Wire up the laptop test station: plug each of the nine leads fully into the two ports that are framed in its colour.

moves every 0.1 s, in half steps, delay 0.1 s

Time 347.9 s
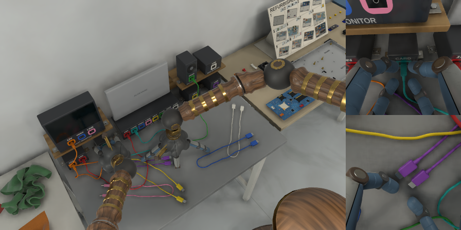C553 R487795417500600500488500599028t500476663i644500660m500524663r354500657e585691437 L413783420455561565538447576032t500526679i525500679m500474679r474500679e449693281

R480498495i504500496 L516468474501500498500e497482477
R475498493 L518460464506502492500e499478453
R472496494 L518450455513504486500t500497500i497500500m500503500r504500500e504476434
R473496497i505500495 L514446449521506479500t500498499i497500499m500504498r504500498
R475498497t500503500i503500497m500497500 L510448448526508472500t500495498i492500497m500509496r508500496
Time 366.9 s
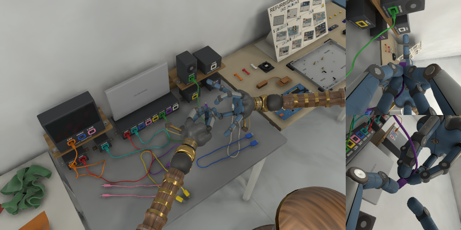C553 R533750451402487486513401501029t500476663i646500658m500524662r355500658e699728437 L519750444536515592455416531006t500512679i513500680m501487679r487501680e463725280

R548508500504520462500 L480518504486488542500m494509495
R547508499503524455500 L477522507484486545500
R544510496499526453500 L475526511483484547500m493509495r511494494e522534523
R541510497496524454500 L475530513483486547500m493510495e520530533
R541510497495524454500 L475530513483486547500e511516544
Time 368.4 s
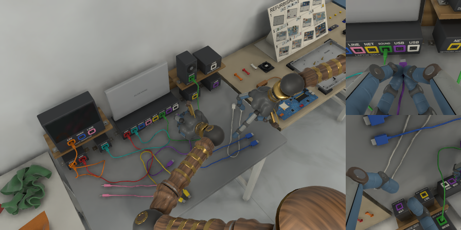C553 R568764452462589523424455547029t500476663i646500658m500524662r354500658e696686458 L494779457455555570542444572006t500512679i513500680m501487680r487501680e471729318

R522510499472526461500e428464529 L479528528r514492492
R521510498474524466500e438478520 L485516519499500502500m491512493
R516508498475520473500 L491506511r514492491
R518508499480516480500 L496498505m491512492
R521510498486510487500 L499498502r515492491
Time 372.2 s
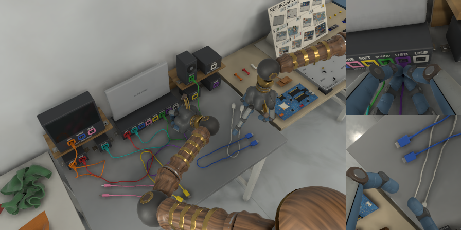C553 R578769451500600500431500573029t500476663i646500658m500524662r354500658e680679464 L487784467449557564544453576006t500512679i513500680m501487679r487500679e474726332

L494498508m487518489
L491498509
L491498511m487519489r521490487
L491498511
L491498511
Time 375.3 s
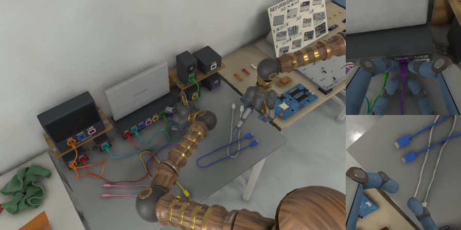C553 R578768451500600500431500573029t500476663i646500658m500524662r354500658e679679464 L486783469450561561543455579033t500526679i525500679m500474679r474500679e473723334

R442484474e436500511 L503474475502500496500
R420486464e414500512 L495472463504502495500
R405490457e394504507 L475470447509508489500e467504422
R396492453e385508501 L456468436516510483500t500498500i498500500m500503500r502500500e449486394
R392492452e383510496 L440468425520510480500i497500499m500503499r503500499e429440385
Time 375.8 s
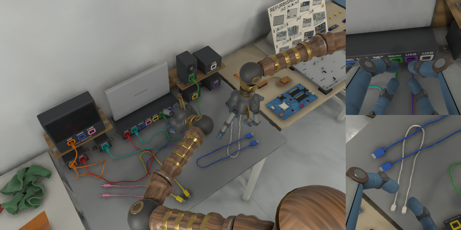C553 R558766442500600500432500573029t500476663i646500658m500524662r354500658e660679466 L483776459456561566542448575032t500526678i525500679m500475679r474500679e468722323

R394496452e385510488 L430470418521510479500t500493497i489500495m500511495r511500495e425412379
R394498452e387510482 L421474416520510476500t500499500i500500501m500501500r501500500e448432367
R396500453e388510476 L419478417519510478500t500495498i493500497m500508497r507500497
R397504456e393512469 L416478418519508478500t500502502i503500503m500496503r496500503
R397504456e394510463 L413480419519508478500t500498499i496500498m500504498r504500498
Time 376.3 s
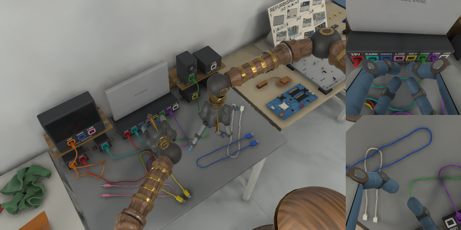C553 R527765429501600500432501573029t500476663i646500658m500524662r354500658e628680462 L464769438474553581535428559018t500520677i519500677m500482677r481500676e454708287

R397506456e396508458 L412480423518508480500t500492496i488500494m500512494r512500494
R399512457e395510451 L410482422515508481500t500501501i503500501m500496501r498500501
R399518457e398512443 L410482422512506483500r494500504
R401522458e405516438 L408482421509502489500r491500505
R413528463e416518438 L408482421506500492500i504500502m500496502
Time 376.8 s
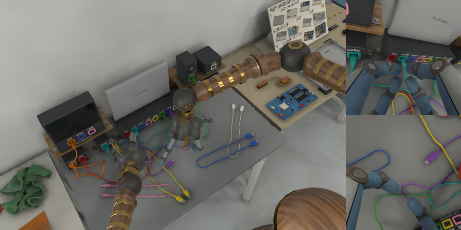C553 R498769416502600500432501573029t500476663i646500658m500524662r354500658e599683449 L439764416487544589524415546022t500521678i520500677m500480677r480500678e454697258

R432534471 L410484422501498492500
R457534483 L409482424501498494500
R479530493 L410484427501498494500
R496518500 L418486434501496494500
L431488445501496494500
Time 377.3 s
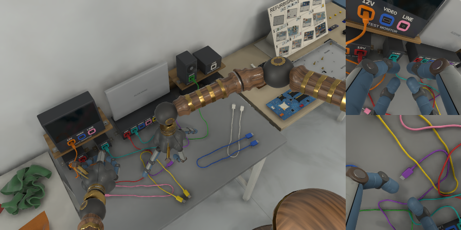C553 R484778410501600500432501573029t500476663i646500658m500524662r354500658e583688436 L411760393488543590516412544025t500522679i522500679m500478679r478500679e454677246

R504498502 L449490457
L466492469499498497500e494476508
L483494484e496486509
Le494498513
R503498499
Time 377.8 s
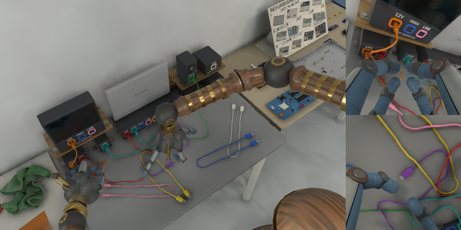C553 R484778410500600500431500573029t500476663i646500658m500524662r354500658e583688436 L402758386488543589513411544025t500522679i522500679m500478679r478500679e454671245

hold
hold
L503498499
R504498500
R506498501 L504498502
hold
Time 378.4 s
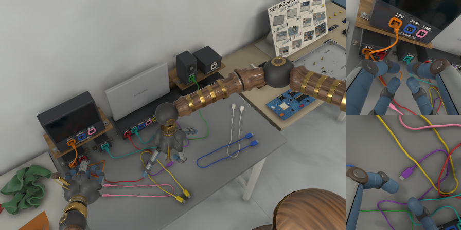C553 R484778410500600500431500573029t500476663i646500658m500524662r354500658e584688436 L403759386488543589513412545025t500522679i522500679m500478679r478500679e453671245

hold
hold
R496518494
R491538487e479518473
R491552485500498500500e478522470
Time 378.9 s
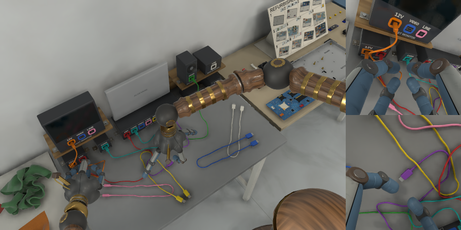C553 R483781410500600500432500573029t500476663i646500658m500524662r354500658e583689436 L403759386488543589513412545025t500522679i522500679m500478679r478500679e453671245

R494556493
R501550498 L504498500
R503536499
R504522500501500503500
R504514500
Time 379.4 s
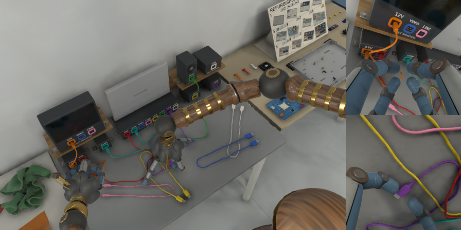C553 R482794408501600500431500572029t500476663i646500658m500524662r354500658e580696431 L403759386488543589513412545025t500522679i522500679m500478679r478500679e453671245

R503506499
hold
Rt500502500m500498500
R503500499t500505500m500496500
Rm500495500
Rt500504501m500496501
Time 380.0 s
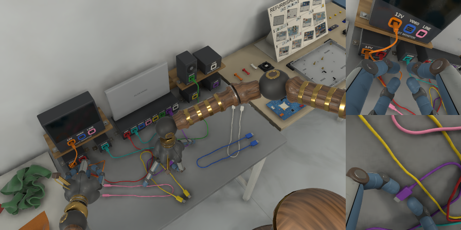C553 R482796408500600500431500572024t500478662i646500658m500522662r354500658e581697430 L403759386488543589513412545025t500522679i522500679m500478679r478500679e453671245

Rt500504501m500496501
Rt500504500m500496500
Rt500505500m500495500
Rt500501499m500497498
Rt500504497i495500504m500494496r504500504
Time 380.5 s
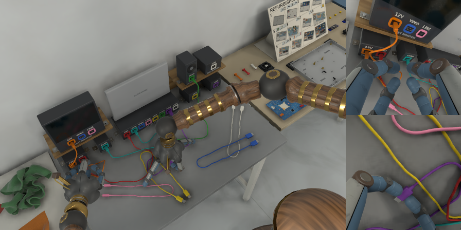C553 R482795408500600500431500572013t500485663i646500658m500517663r354500658e581697430 L403759386488543589513412545025t500522679i522500679m500478679r478500679e453671245

Rt500506495i493500506m500491493r508500506
Ri492500506m500490494r508500506
Ri492500506r508500506
Rr508500506
Ri492500506m500491494
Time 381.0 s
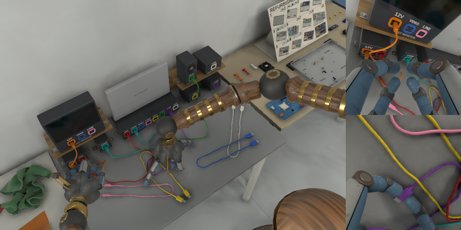C553 R482796408499600500431500572012t500485662i641500661m500516663r361500663e581698430 L403759386488543589513412545025t500522679i522500679m500478679r478500679e453671245

hold
Ri492500506r508500505
hold
R504496500r508500505
R506492501
R512490508i492500506r508500505
R521488516i492500505r508500505
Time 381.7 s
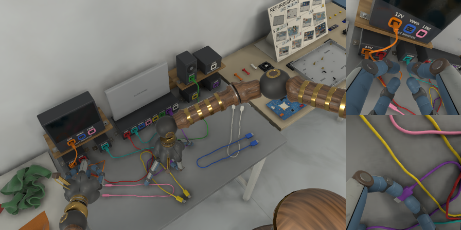C553 R482794409500600500431500572012t500485662i636500665m500516663r369500669e582697432 L403759386488543589513412545025t500522679i522500679m500478679r478500679e453671245

R535486529i492500505r508500505e523490526
R547484541i492500505r509500505e535488535
R553482548i492500505r509500504e542490539
R555478549i491500505r507500503
R552470545i491500504
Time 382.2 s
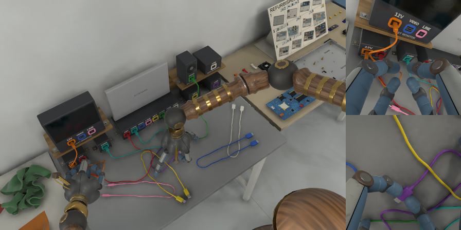C553 R493791419499600500431499572012t500485662i624500673m500516663r382500676e594694443 L403759386488543589514412545025t500522679i522500679m500478679r478500679e453671245

R546466540
R537464530i496500502
R528466521e517480516
R518474514
R511484509
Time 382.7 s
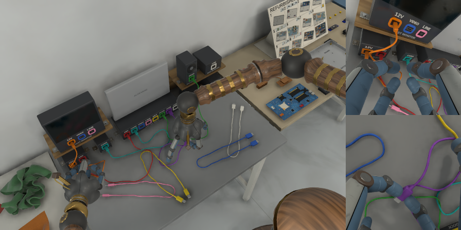C553 R502782428499600500431499572012t500485662i616500677m500516663r384500677e603690450 L403759386488543589513412545025t500522679i522500679m500478679r478500679e453671245

R507492503
hold
hold
R504478500t500507496i501500500m500489493r499500500 L520494509501502498500
R509456504503498503500t500510493i501500499m500484488r498500499 L539492520502502495500
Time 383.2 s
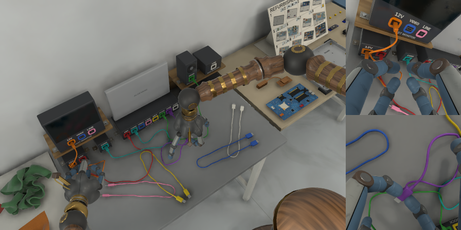C553 R504780429500600500431500572012t500485662i616500677m500516663r384500677e604689451 L403759386488543589513412545025t500522679i522500679m500478679r478500679e453671245

R516446507512492512500t500511492m500483487r499500500e528468521 L557490530503504488500
R522448510521484521500i499500500e544462529 L571488536506506483500
R526456511527480528500r501500501e562470532 L582484541506508476500
R529466513529478533500e571478532 L590486545508508473500
R529470513529476537500e581488530 L592486548507508475500
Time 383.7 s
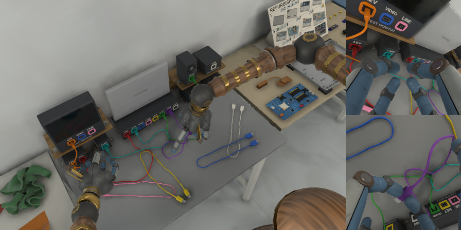C553 R508767432481597516425475561011t500485662i616500677m500516662r383500677e619679460 L421756396500540592501408540025t500522679i522500679m500478679r478500679e452672249

R529474513527474538500e587498526 L595486552507510475500
R530474516524474539500 L598486551506510476500
R531478518523476541500 L596486550505508478500
R531478518522476543500 L596484550507508479500
R531482518520474544500 L599486549508508477500e494532539
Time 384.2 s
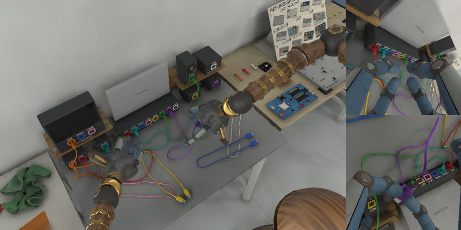C553 R513760437445579528429439535011t500485662i616500677m500516662r384500677e641682465 L445753409514533593484408535025t500522679i522500679m500478679r478500679e450676255

R532484521517474545500 L599488549505508478500e495534541
R532486521514474546500 L599488549505508478500e496540542
R530488522514476548500 L597488548505508478500e499546541
R525488522511476549500 L595488547505508478500e502550545
R522490519508476545500 L589490542507508479500e503546547
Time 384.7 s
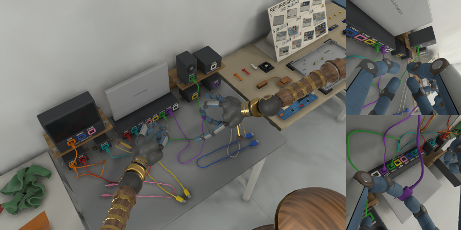C553 R520754442413544521457410509011t500485662i616500677m500516662r384500677e678702459 L472749424527524593467411532025t500522679i522500679m500478679r478500679e450687264

R520494518508478541500e573614410 L582492537506508481500e504544544
R518498519504480539500e549620401 L578494535504508482500
R514500517502480538500 L577494534503508484500
R512498517501480538500 L577492533505506485500
R510496516499480537500e474596416 L580494532504504486500
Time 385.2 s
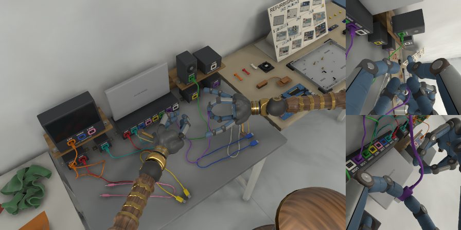C553 R524751446400503500497400498011t500485662i616500677m500516662r384500677e697738429 L498747436538513592453417531025t500522679i522500679m500478679r478500679e452703277

R508494517499482537500e457578435 L577496528503504493500
R498492514498486528500 L563498520502502496500
R489492510499492517500 L547500512
L537502506500506500500
R498496499 L531502503497514501500
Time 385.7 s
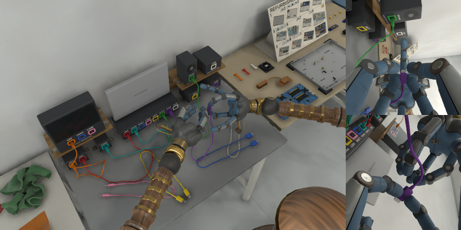C553 R524748450403480488521402500011t500485662i616500677m500516662r384500677e689749420 L514746442541509591449420531025t500522679i522500679m500478679r478500679e457714281

L528502502
R503498499499500502500 L526504501500504500500
L522502501
R501498498 L515500500
hold
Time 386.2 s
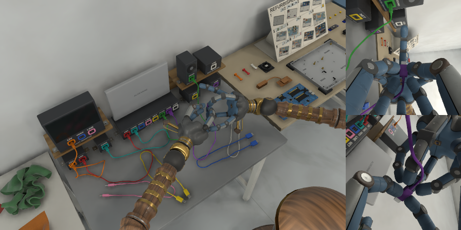C553 R524748450403478488522402500011t500485662i616500677m500516662r384500677e688750420 L521748443547510588451420535025t500522679i522500679m500478679r478500679e455712287

hold
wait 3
R501498498
L502498496
R501498498
hold
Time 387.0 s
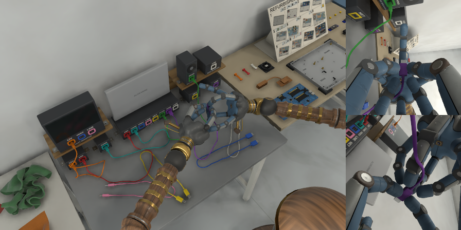C553 R524748450403478488522402500011t500485662i616500677m500516662r384500677e688750420 L522748443547510588451420535025t500522679i522500679m500478679r478500679e456712287

hold
L503500499502496501500
L505500498505492502500t500497500i498500500m500502500r503500500
L505500498505492502500t500492500i492500500m500508500r508500500
L503500497505492502500t500498499i497500499m500503499r503500499
Lt500493496i488500494m500512494r512500494
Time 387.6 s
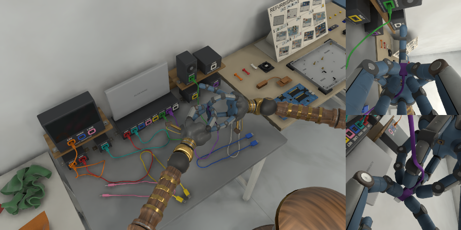C553 R524748450403478488522402500011t500485662i616500677m500516662r384500677e688750420 L522748443543508590451419531019t500519679i520500679m500480679r480500679e460720283

Lt500496500i496500500m500504500r504500500
L503500499t500498502i499500502m500499502r498500501
Lt500499502i500500503m499495502
R502498496 L505498498t500497498i496500498m500506497r507499497
L505498498t500490494i485500491m500517491r518499491
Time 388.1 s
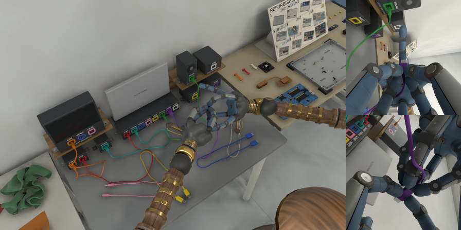C553 R524748450403478488522402500011t500485662i616500677m500516662r384500677e688750420 L522748443541507591451418528011t500514679i514500679m500484679r483501679e462724281

Lt500485490i478500485m500525485r526499485
Rt500509493m500487491 Lt500488492i481500487m499521487r522499486
Rt500503498m500495497 Lt500492495i485500491m499516491r517498490
Rt500499500m500501500
Rt500498500
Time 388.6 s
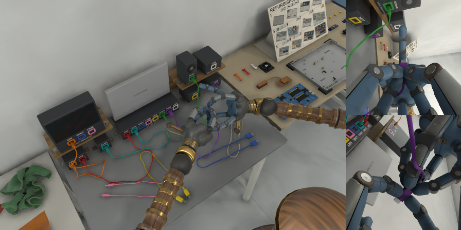C553 R524748450403478488522402500012t500485662i616500677m500517663r384500677e688750420 L523748443541507591451418528003t500510676i511500677m501488677r487502677e463724281

Rt500498500m500501499
Rt500498500m500502500
Rt500494500i506500497m500505500r495500497
Rt500493500i518500491m500508500r483500491 Lt500491495m499516490
Ri520500488m500505500r481500489 Li485500490r518498489
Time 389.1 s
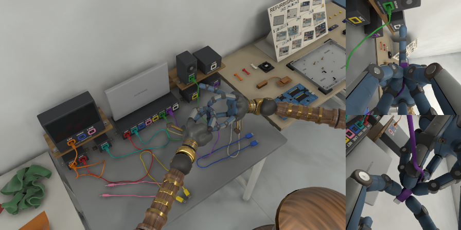C553 R524748450403478488522402500019t500481663i617500676m500520663r383500677e688750420 L523748443541507591450418528003t500510676i511500677m501488677r487502677e463724281

Ri519500488m500502500r483500489 Li484500490m499517489
Ri514500490r488500491 Lt500490494m499518489r519498489
Ri509500493r489500491 Li483500489r520498488
Ri504500496
Ri503500497 Lt500489493i482500488m499519487
